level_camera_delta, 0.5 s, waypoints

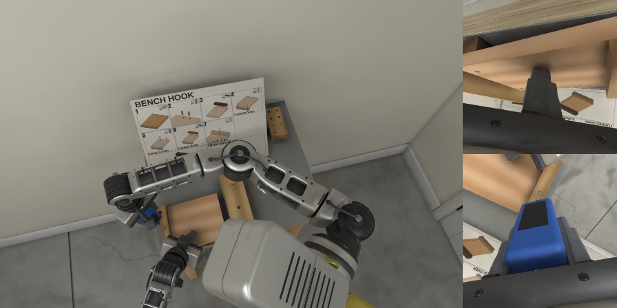R -238 1050 333, 12 99 4, -57 10 -81, 42. L -125 1207 314, 24 68 69, -94 -1 34, 0. Base. Camera 1253, 0 90 44, 100 0 0

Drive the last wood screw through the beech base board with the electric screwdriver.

R501514502500501499490 L501506500498500500501 B500500500
